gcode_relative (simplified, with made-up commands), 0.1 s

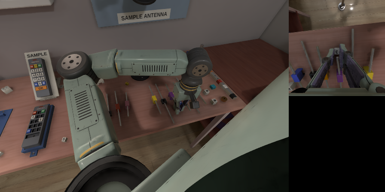R 374 -353 30, 0 0 -100, 45 89 0, 13. Base. Camera 218 -44 496, 51 -37 -78, -58 -81 0

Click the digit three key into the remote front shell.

G91 G1 X-1.3 Y0.4 Z3.8 A0.0 B0.0 C0.0 S8.0
